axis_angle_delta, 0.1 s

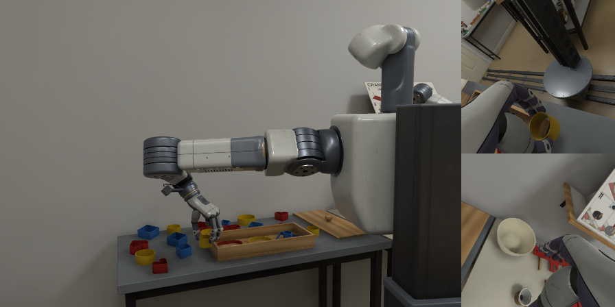R 556 -285 1141, 0 0 -100, 100 0 0, 96, tips 15 -12 123, 21 106 124, 4 106 125, -13 107 122, -28 104 102. L 332 473 887, 1 0 -100, 47 88 1, 35, tips 15 -19 124, 24 -69 125, 6 -69 125, -10 -40 60, -21 -39 54. Base. Camera -766 445 1281, 99 -5 -11, -6 -100 -3

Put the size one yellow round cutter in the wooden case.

right position: 0.0 0.0 0.0
left position: 2.8 -4.7 1.5; rotation: 0.00 0.00 1.00 6.5; gripper: 2.0; thumb: 0.1 -0.9 -0.1; index: -0.1 0.6 -0.1; middle: 0.0 0.5 -0.1; ring: 0.0 -0.1 -0.3; little: 0.0 -0.1 -0.2
base: 0.0 0.0 0.0
